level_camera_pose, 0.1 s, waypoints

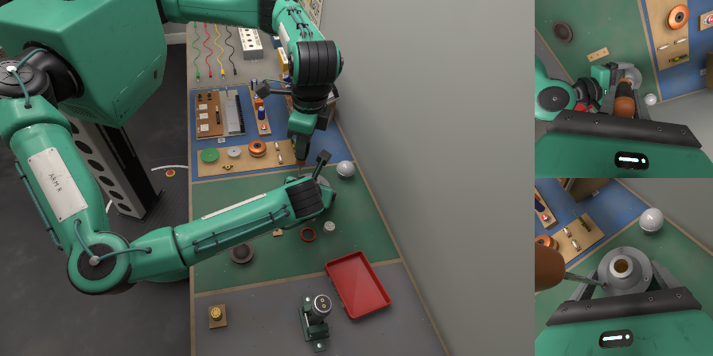R 122 644 477, 23 71 66, 94 0 -34, 98. L 82 488 474, 0 100 1, 36 -1 93, 29. Base. Camera 1497, 0 78 62, 100 0 0
R530661369523571566594500466098 L521622369500600501536499593029 B500500500

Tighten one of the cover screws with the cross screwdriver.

R530661369523572565594500466088 L520621369500600501562499578000
